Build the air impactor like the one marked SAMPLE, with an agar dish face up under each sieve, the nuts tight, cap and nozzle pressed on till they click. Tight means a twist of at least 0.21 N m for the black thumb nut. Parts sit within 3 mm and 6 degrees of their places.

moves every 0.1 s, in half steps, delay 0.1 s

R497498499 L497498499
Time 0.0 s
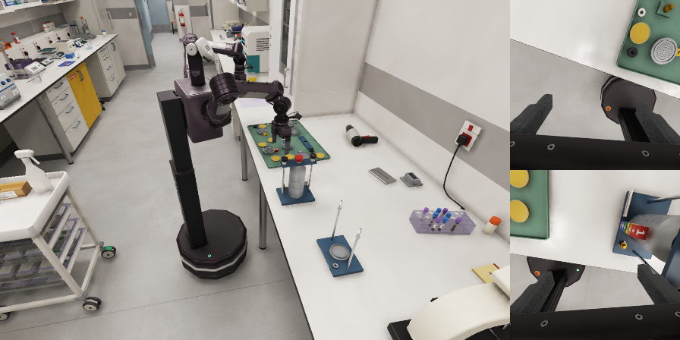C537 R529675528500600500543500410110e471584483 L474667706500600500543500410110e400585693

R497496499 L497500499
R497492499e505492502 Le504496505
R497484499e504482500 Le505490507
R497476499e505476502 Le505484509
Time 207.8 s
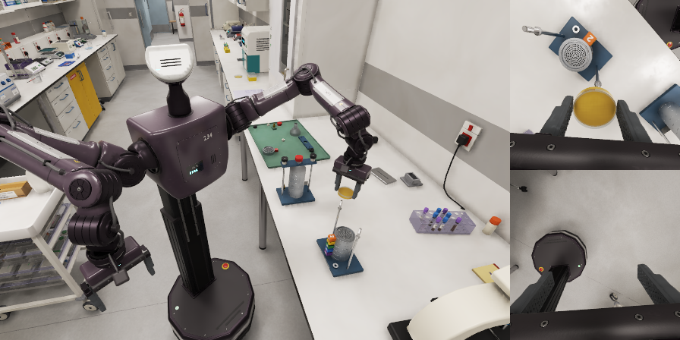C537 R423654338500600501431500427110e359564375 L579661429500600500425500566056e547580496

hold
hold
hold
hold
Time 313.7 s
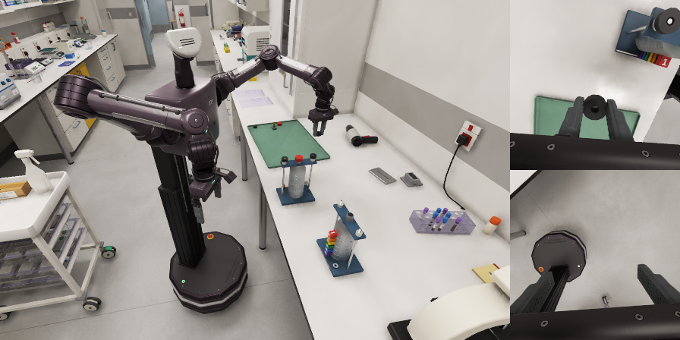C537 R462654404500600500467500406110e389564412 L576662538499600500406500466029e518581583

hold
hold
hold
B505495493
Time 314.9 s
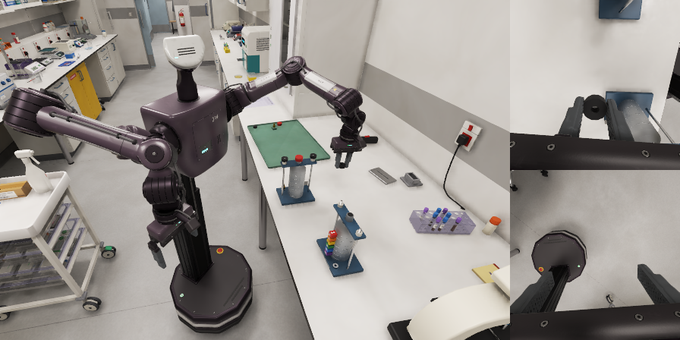C537 R441655358500600501443500418110e372564386 L587662457499600501400499492029e542581517

B533460448
B528467457
B522475467
B514484479
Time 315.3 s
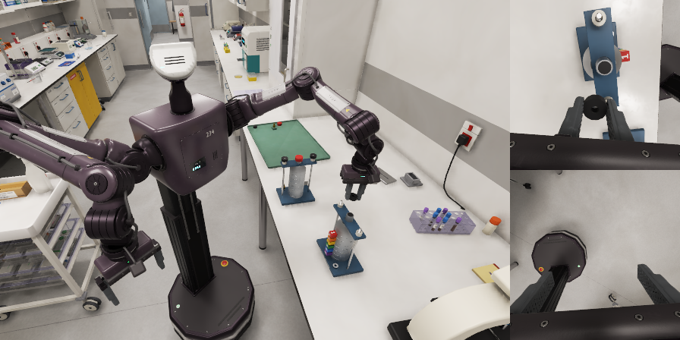C537 R425655337500600501433501426110e360564375 L583662416500600501400500506029e547581482

B506494491
hold
hold
hold
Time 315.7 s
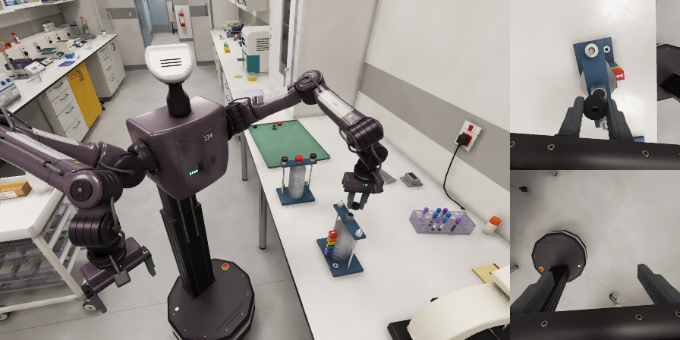C537 R423654337500600500432500427110e359564374 L583662413499600500400499507029e547581478

hold
L496500491
hold
hold
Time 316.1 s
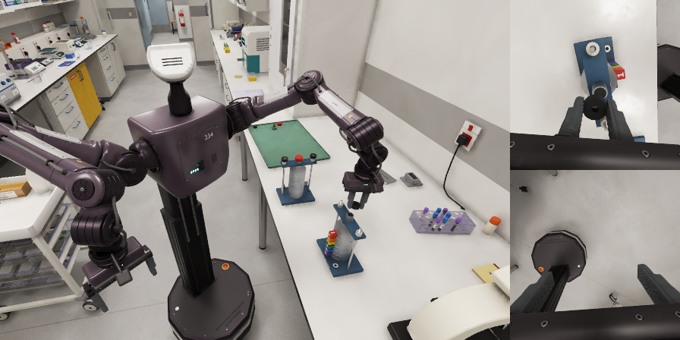C537 R423655336500600501432500427110e360564373 L583662412499600501400499507029e547581477

hold
hold
L499500492
L500500472
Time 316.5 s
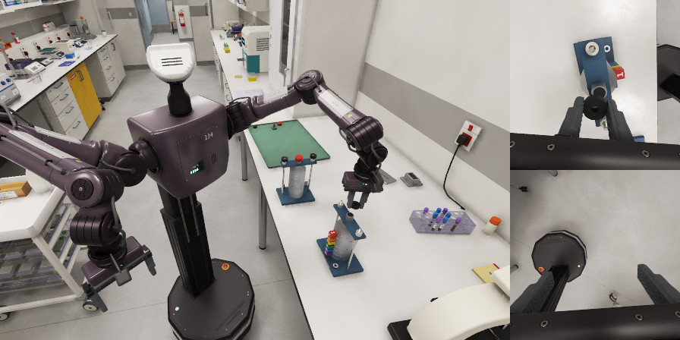C537 R423654337500600500432500427110e360564373 L583662412499600500400499507029e547581476

L501502446500502500500
L501504429
L499512436
L499516458
